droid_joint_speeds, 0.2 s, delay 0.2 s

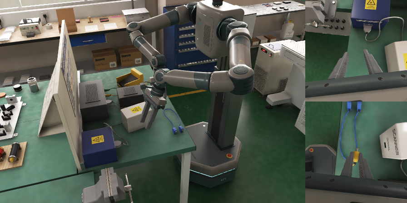R joints 80 10 -106 110 -115 57 25, 464 134 74, 5 35 -94, 99 -14 0, 16. L joints 80 61 -90 108 -119 71 62, 665 392 171, 42 7 -91, 17 -99 0, 49. Torso joints 811. Base. Camera 930 1294 968, -26 -77 -58, -94 35 -4

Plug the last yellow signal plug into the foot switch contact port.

[0.02, 0.19, 0.04, 0.20, -0.16, 0.10, 0.34, 1.00, 0.00, 0.00, 0.00, 0.00, 0.00, 0.00, 0.00, 0.62, 0.000, 0.000, 0.000, 0.00]
